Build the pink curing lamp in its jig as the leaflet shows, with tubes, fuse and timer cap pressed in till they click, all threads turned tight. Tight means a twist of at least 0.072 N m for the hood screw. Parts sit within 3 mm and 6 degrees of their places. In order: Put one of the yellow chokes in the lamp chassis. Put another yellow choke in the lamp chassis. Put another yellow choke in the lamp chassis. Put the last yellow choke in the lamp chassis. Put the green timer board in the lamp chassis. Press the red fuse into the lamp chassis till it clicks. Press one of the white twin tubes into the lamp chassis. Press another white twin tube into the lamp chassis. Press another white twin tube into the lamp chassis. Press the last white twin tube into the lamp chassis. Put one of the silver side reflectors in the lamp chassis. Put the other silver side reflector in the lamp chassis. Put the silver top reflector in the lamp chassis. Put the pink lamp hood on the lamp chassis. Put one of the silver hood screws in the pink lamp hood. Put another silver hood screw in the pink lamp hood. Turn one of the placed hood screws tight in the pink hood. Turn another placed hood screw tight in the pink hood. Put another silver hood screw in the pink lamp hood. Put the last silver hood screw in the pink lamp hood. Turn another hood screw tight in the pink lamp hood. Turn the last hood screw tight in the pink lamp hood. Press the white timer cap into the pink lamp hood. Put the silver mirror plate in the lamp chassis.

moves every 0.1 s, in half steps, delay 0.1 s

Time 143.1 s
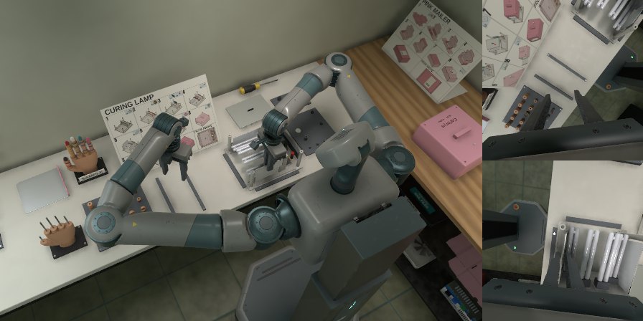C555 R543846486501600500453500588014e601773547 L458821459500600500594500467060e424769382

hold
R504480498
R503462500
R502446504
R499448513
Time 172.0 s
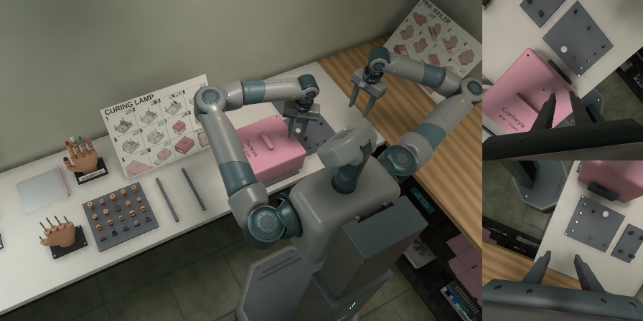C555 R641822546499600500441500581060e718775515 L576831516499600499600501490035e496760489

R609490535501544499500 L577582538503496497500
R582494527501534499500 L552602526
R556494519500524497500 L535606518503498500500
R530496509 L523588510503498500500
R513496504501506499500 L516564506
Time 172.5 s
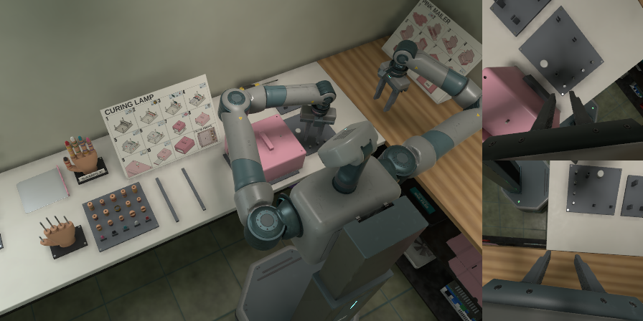C555 R659821552499600499462500593060e726777505 L589851522499600499600501492035e509773494

L509534502
hold
hold
hold
hold
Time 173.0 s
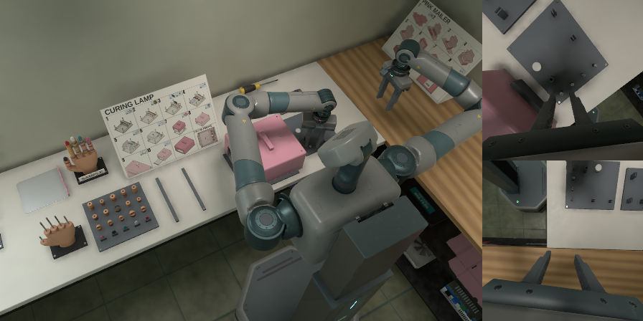C555 R659821552500600500463500593060e726777504 L590856523500600500600500493035e511776494

hold
R496496496 L497498497
R494496495
hold
L497498497
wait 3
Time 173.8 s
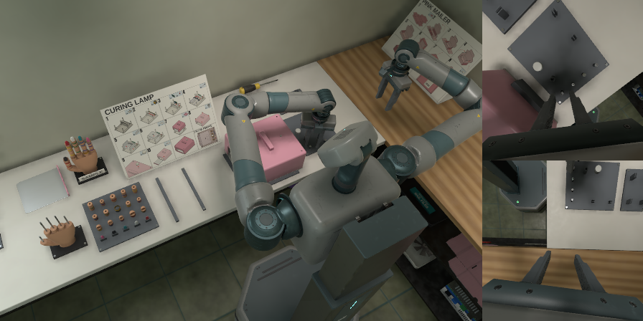C555 R659821552500600500463500593060e726777505 L589856523500600500600500493035e510776494

L497506500500500500486
L497512503
L497518503
L500518500
hold
hold
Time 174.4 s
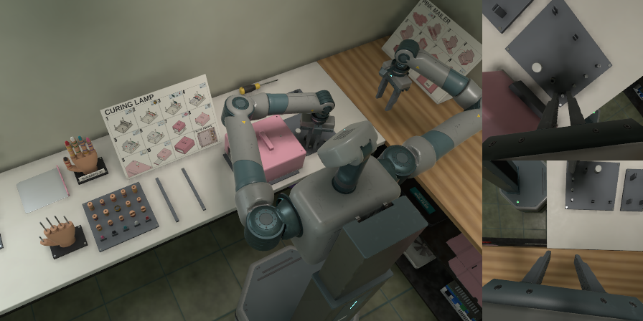C555 R659821552500600500463500593060e726777505 L589859523500600500600500493021e510778494

L499500499
L499500499500500500479
hold
hold
hold
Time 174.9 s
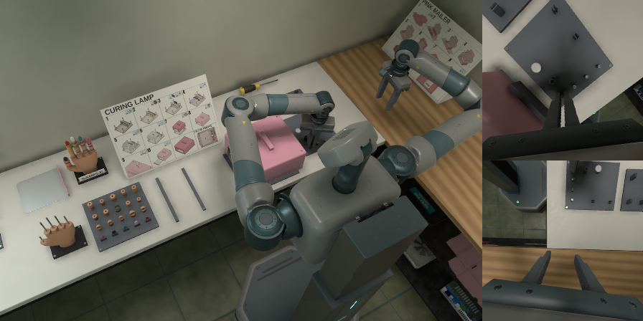C555 R659821552500600500463500593060e726777505 L589860524500600500600500493008e510778494

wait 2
L497478497
L494458497501496499500
L481432496501488499500
L467416494500480500500
L452398493500472500500
L440388494499466501500
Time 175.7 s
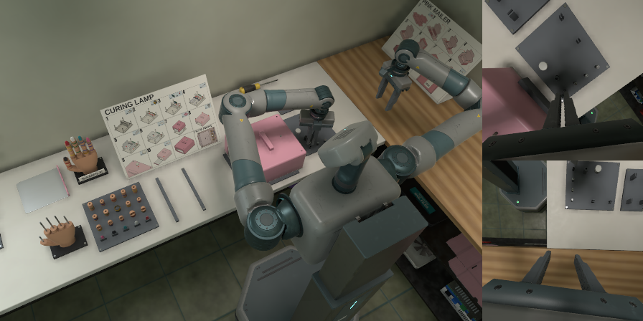C555 R659821552500600500463500593060e726777505 L584846523500600500600500503008e505769493

L439396492499466501500
L442414492497466500500
L436442493499462499500
L422462490500454500500
L398472490500440500500
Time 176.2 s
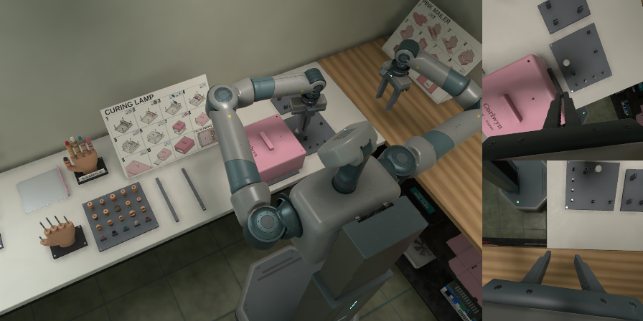C555 R659821552500600500463500593060e726777505 L572830522500600500596500527008e493759487

L375476488499428501500
L357478487499418501500
L349480486499414501500e391476429
L348488485500412500500e394482423
L348496485500410500500e399488420
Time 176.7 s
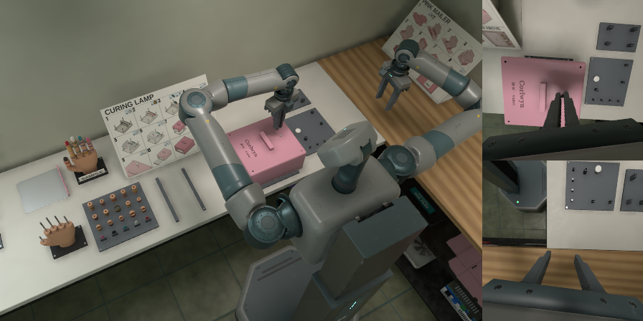C555 R659820552500600500463500593060e726777505 L541825520501600500561500579008e469754473

L349508486500412500500
L357516487499416501500
R499498499 L375520488499428501500
L399520488499440501500
L435522491500460500500
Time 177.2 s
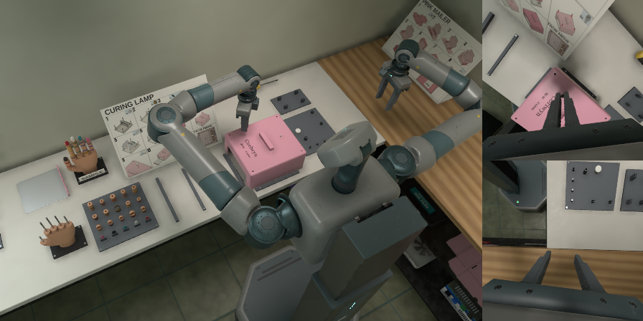C555 R659820552500600500463500593060e726777505 L514828518501600500511500599008e452755457

L462524494500478500500
L484518496
hold
L499502499501498501500
hold
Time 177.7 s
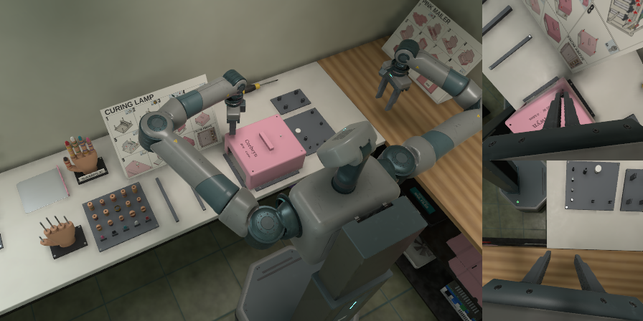C555 R659821552500600500463500593060e726777505 L507832517501600500497500600008e449757455

L500498497
hold
hold
L496500499
L491502498
L489504498
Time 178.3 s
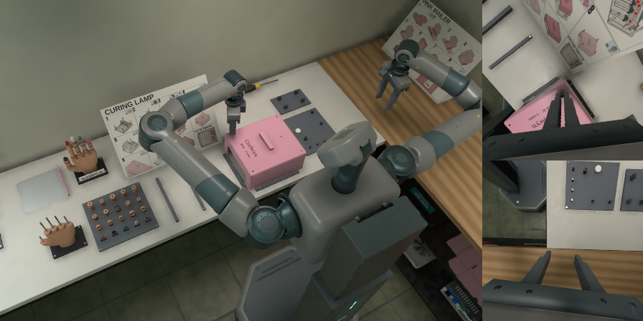C555 R659821552500600500463500593060e726777505 L506832518500600500496500600008e449757455

L489506498500502500500
L491508498
L493508499
L496510499
L499510499
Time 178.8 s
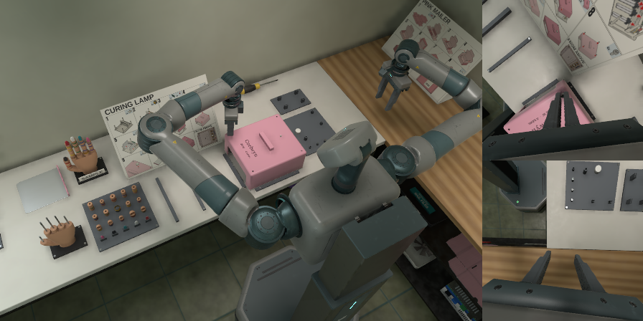C555 R659821552500600500463500593060e726777505 L505834518500600500497500600008e448758454

L500510497
L500510497
hold
L500498497
hold
hold
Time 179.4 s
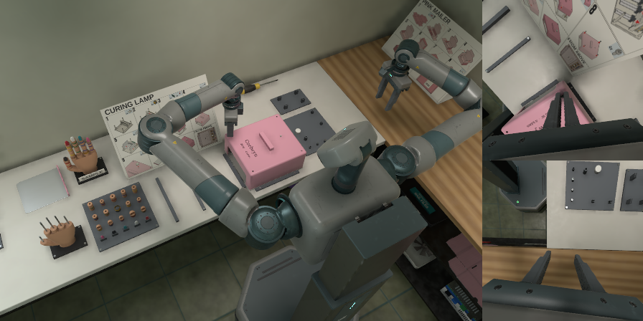C555 R659821552500600500463500593060e726777505 L505835518500600500497500600008e448759455

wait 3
R497498497500498500475
R487506493500488500500
R473518488500474500500
R453536481500454500500
R434550474500436500500
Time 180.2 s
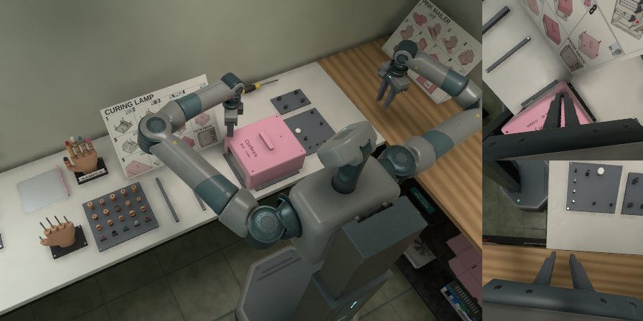C555 R655824550500600500451500587035e725777506 L505835518500600500497500600008e448759455

R417562469500420500500
R407570465500410500500
R400574464500406500500
R398576463501404501500
R398574463501404501500e436514572
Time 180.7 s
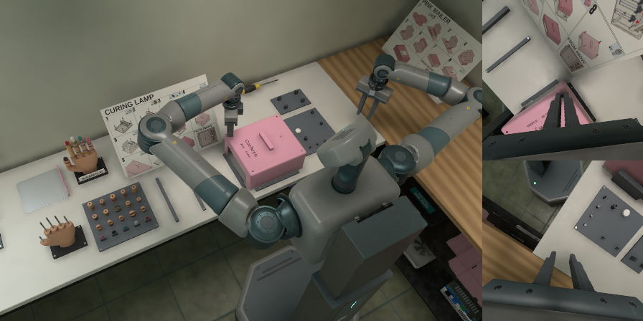C555 R637837545501600500411501546035e715779518 L505835518500600500497500600008e448759455

R401574463501404501500e431514569
R409566465500412500500e428518567
R421560471500424500500
R440544477499442501500
R457530482499458501500
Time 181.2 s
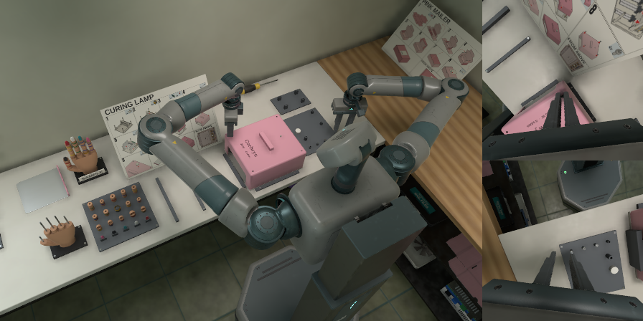C555 R617853538501600500402501478035e701783531 L505835518500600500497500600008e448759455

R475514488
R490506493501490501500
hold
hold
hold
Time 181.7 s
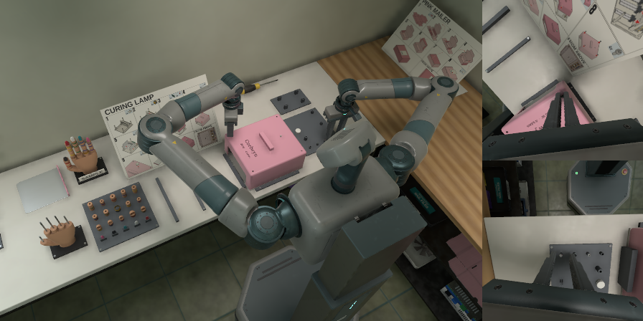C555 R614856536500600500405500468035e699784533 L505835518500600500497500600008e448759455

R501504501500500500486
R504512504
R504518504
R501518501
R500512500
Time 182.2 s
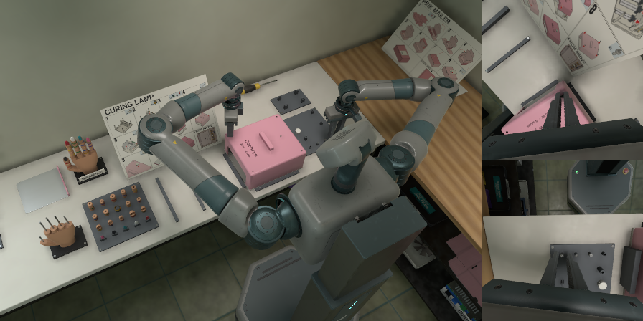C555 R614858537500600500405500468021e699785533 L505835518500600500497500600008e448759455

hold
R500500497
hold
R500498497500502500479
R500498497
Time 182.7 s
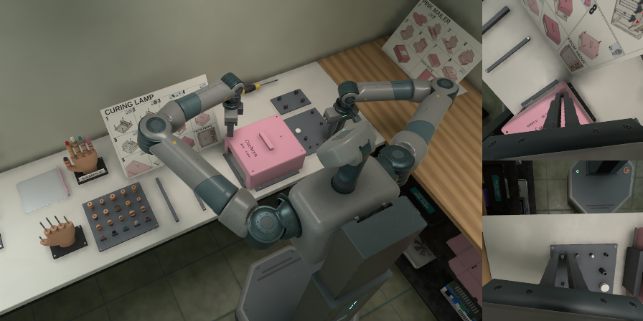C555 R614859537500600500405500468008e699785532 L505835518500600500497500600008e448759455

hold
hold
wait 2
R500482497
R497466494500496500500
R485454486500488500500
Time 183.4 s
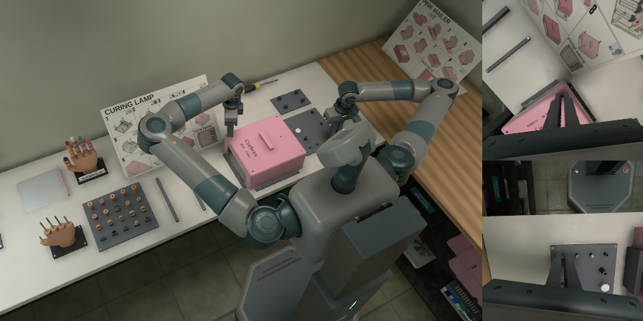C555 R614858537500600500405500469007e699785532 L505835518500600500497500600008e448759455

R471454473500478500500
R449448455501462499500
R431442439501448499500e417474551
R414432426500436500500e393466562
R405426417499430499500e376460563
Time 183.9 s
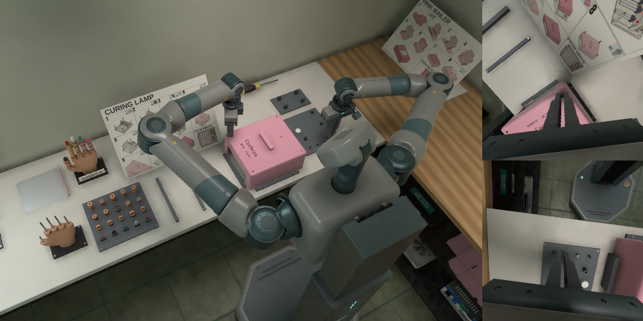C555 R605847530500600501416500446007e687780540 L505835518500600500497500600008e448759455

R402424415499428499500e361454559
R402426412500426500500
R402432412499426501500
R405442415499428501500
R416464425497436500500
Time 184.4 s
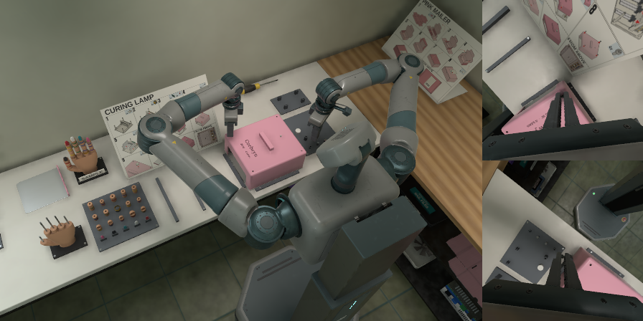C555 R584832512500600501456501410007e655770551 L505835518500600500497500600008e448759455

R431484439499448499500e387486513
R454504458500466500500
R475516474500480503500
hold
R498508496
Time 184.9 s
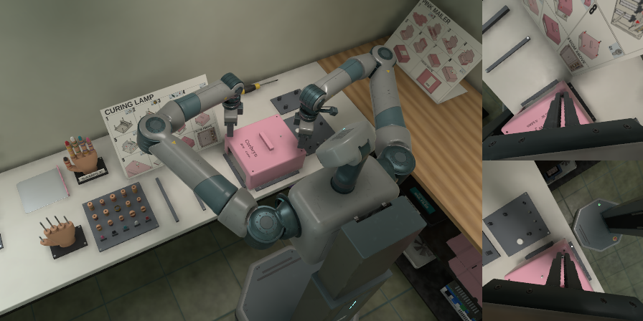C555 R572831501500600500486500401007e639769553 L505835518501600500497500600008e448759455

R500502497500500500500
hold
hold
hold
R501498499
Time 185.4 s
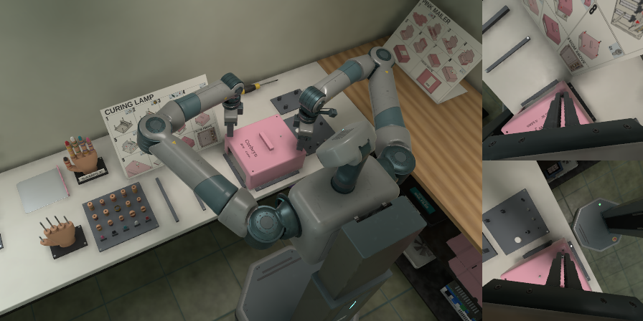C555 R572831501500600500486500401007e638770553 L505835518501600500497500600008e448759455

R503498500
hold
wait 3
R506502497
R508504497
R511506497
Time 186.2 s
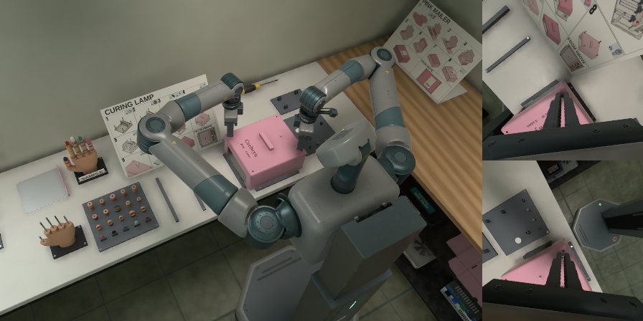C555 R573832501500600500486500401007e640770553 L505835518501600500497500600008e448759455

R511504497
R508506497
R507508495
R504510496
R503510497
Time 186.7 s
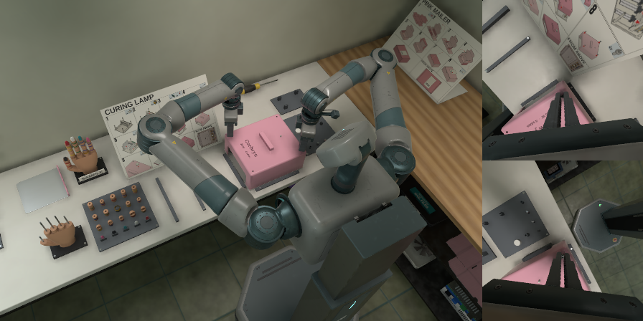C555 R575834501500600500486500401007e641771553 L505835518500600500497500600008e448759455

R501510499
R501510499
hold
R500498497
hold
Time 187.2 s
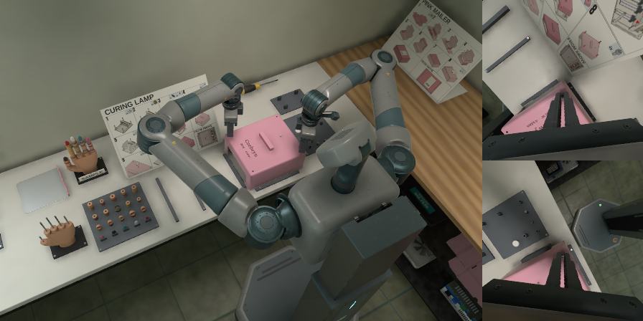C555 R575835501500600500486500401007e641773553 L505835518500600500497500600008e448759455

hold
hold
hold
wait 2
R501500499500508500500 L500500497500508500500
R501500499500544500500 L500500497500546500500
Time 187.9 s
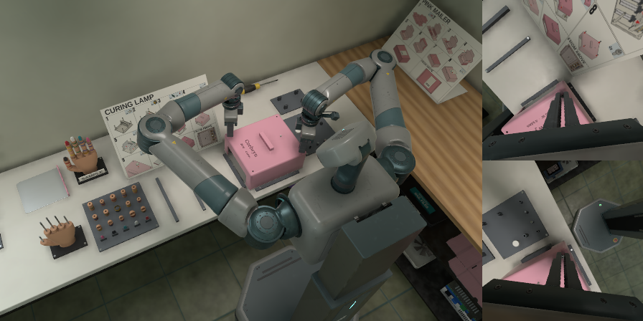C555 R575835501500600500485500401007e641773553 L505835518500600500498500600008e448759455

R501500499500586500500 L500500497500588500500
R500500497500616500500e503488500 L500500497500620500500
R500500497500626500500 L501500499500632500500
R500500497499628499500 L501500499501636501500
R500500497500630500500e503488500 L501500499503636500500
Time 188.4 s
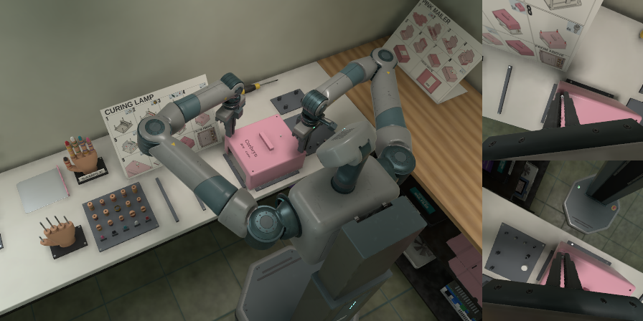C555 R575835501500600500420500440007e641770553 L505835517500600500571500571008e448762455

R500500497500630500500 L501500499501636499500
R500500497500630500500 L501500499501636499500e499514501
R500500497499630501500 L503500500501636499500
R500500497499630501500e506486497 L503500500501636499500
R499498499499630501500 L503500500501636499500
